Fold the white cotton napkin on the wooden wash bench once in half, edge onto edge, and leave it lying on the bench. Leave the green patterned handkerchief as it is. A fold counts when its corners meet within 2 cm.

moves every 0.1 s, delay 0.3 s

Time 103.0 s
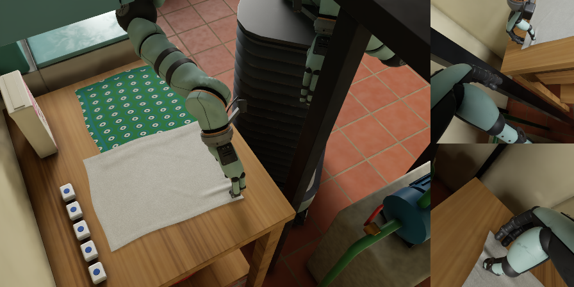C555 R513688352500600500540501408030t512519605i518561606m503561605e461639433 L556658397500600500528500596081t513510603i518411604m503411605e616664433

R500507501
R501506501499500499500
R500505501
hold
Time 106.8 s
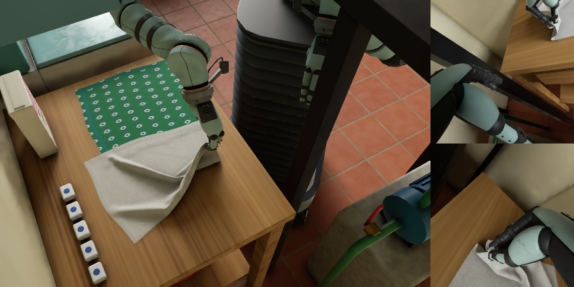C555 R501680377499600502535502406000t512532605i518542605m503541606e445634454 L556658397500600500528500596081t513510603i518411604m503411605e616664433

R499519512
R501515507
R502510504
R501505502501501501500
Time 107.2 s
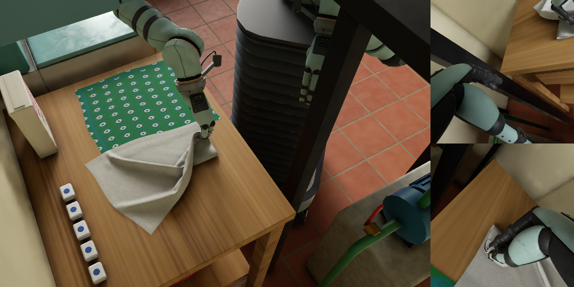C555 R498688385499600503533503406000t512532605i518542605m503541606e444636463 L556658398500600500528500596081t513510603i518411604m503411605e616664433

hold
R501499501500500500500
hold
hold
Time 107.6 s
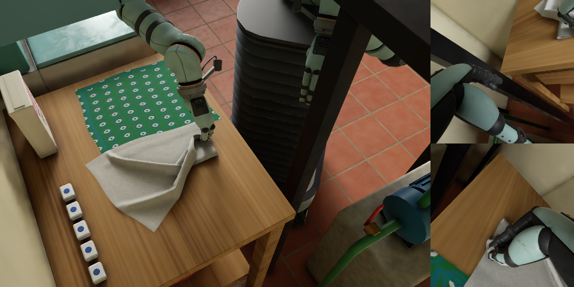C555 R498691386499600504532504405000t512532605i518542605m503541606e445638464 L555658397500600500528500596081t513510603i518411604m503411605e616664433

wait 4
R501498500t502515495i498490496m501495497
Rt501506497i499499499m500503499
R501497500t501493499i500511500m500513499
Rt501486500i501518501m500520501
R501497501t501485500i501520500m500517500
R500496501t500490500i500512499m500509500
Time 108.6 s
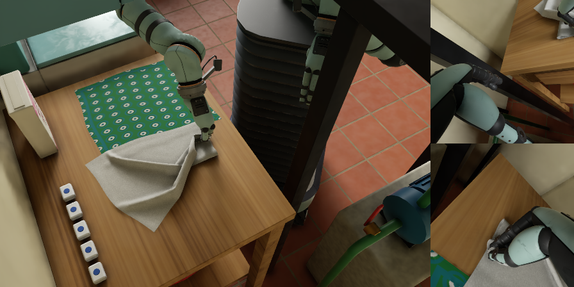C555 R498691386499600504532504405000t511532605i517542605m503543605e445638464 L556658397500600500528500596081t513510603i518411604m503411605e616664433

R499491499
R499485495t500499500
R495482488
R489481480500501500500
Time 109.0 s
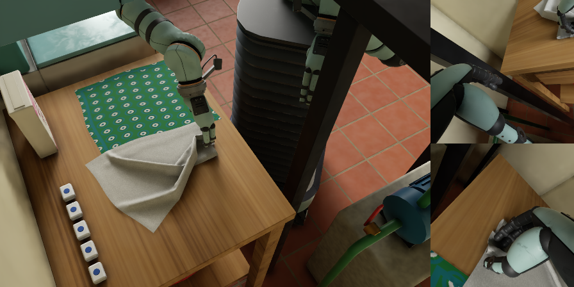C555 R498689386499600504532504405030t513518604i518561605m503560605e444637463 L556658397500600500528500596081t513510603i518411604m503411605e616664433

R484483471499503500500
R481487464499503500500
R479491460499503500500
R477494457498503500500
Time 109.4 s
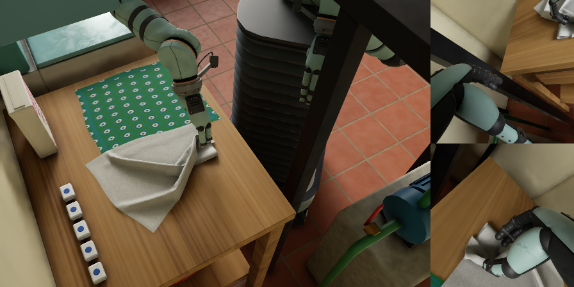C555 R495683381499600504532504405030t513518604i518561605m503560605e442633459 L556658398500600500528500596081t513510603i518411604m503411605e616664433

R476497456498504500500
R477500457498504500500
R478503459498503500500
R479506462498503501500
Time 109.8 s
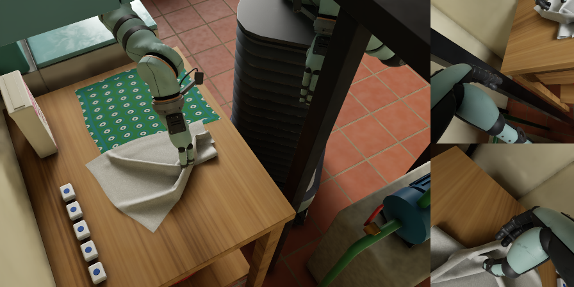C555 R484680361500600502527502404030t513518604i518561605m503560605e444629445 L555658397500600500528500596081t513510603i518411604m503411605e616664433

R483507468499503501500
R487508475499502501500
R491508482
R494506489499501501500
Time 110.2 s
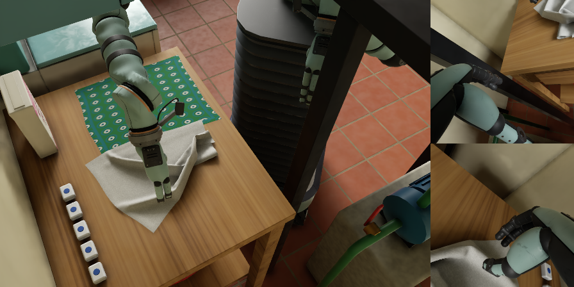C555 R474682343500600501522501402030t513518604i518561605m503560605e450628434 L555658397500600500528500596081t513510603i518411604m503411605e616664433

R497503495
hold
hold
hold
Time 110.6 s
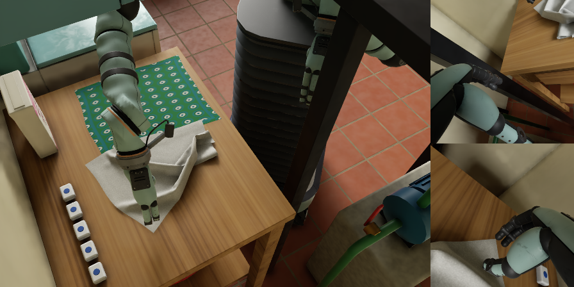C555 R470685335500600500520500402030t513518604i518561605m503560605e453628429 L556658397500600500528500596081t513510603i518411604m503411605e616664433

R500503501
R500508500500499500500
R500509500
R501508501500499499500
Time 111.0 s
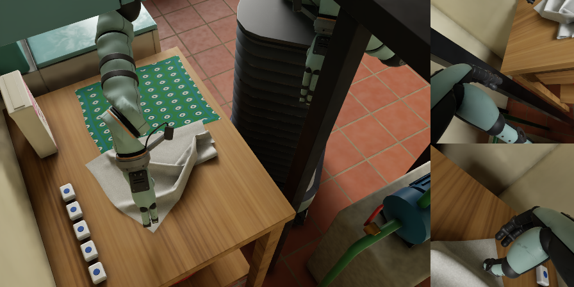C555 R470686335499600500520500402030t513518604i518561605m503560605e454628429 L556658398500600500528500596081t513510603i518411604m503411605e616664433

R501507501
R500505501
hold
R501499501
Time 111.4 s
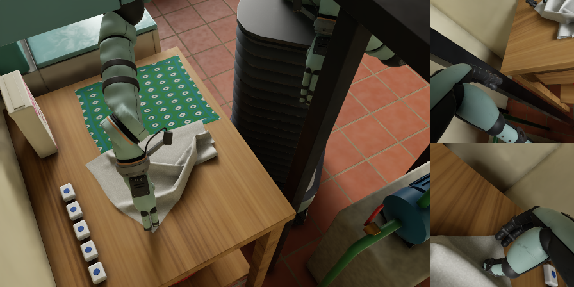C555 R470691335501600500521500402030t513518604i518561605m503560605e456630428 L556658397500600500528500596081t513510603i518411604m503411605e616664433

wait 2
Rt500505500i500496500m500495500
R501500502
R500501504t500505500m500495500
R500500505t500505500i500496500m500495500
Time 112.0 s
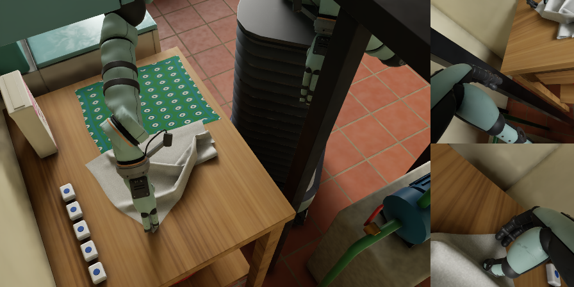C555 R470691335501600500521500402030t513518604i517561605m503560605e456630428 L556658397500600500528500596081t513510603i518411604m503411605e616664433

R500501504t500504500i500496500m500495500
R499501503t500503500i500496500m500495500
R499501504t500504500i500496500m500496500
R499501504t500504500i500496500m500496500
